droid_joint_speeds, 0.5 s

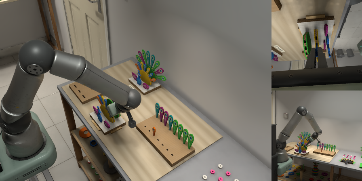R joints 61 26 33 116 21 63 -132, 413 -115 130, 1 61 -79, -100 1 0, 5. Torso joints 463. Camera 12 -855 971, 43 62 -65, 82 -58 0

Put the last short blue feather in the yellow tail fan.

[-0.02, 0.02, 0.00, 0.04, 0.01, -0.07, 0.00, 0.95, 0.000]
